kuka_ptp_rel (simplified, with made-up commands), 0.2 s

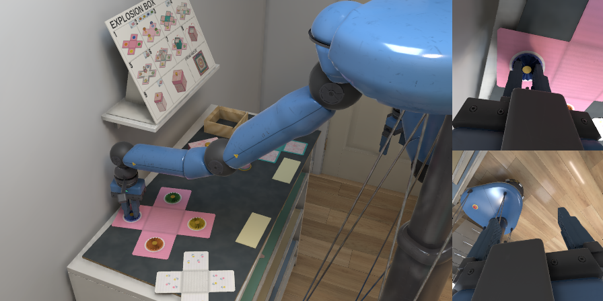R joints 36 -13 126 0 -112 -36, 289 -370 966, 0 0 -100, 0 -100 0, 94. L joints 35 38 45 0 -83 -76, 540 536 899, 0 0 -100, -66 -75 0, 20. Torso joints 800. Base. Camera -498 863 1881, 68 -45 -58, -54 -84 1

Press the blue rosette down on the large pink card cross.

R: PTP_REL {A1 0.46, A2 -0.10, A3 0.05, A4 0.12, A5 0.08, A6 -0.41}
L: PTP_REL {A1 -0.06, A2 -1.41, A3 4.13, A4 -0.01, A5 -2.60, A6 0.05}
